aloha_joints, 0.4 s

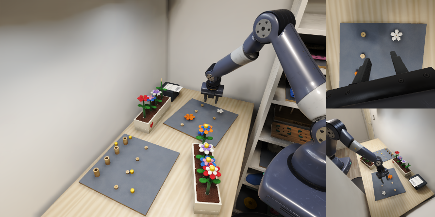R joints 13 57 75 -28 35 69, 606 -192 121, 19 -32 -93, -87 -49 -1, 47. Torso joints 580. Base. Camera 86 654 733, 60 -56 -57, -68 -73 -1
[0.234, 0.999, 1.313, -0.487, 0.616, 1.198, 0.43, 0.580, 0.000, 0.000, 0.000]

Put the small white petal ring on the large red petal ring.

[0.357, 1.130, 1.233, -0.553, 0.605, 1.363, 0.43, 0.580, 0.000, 0.000, 0.000]
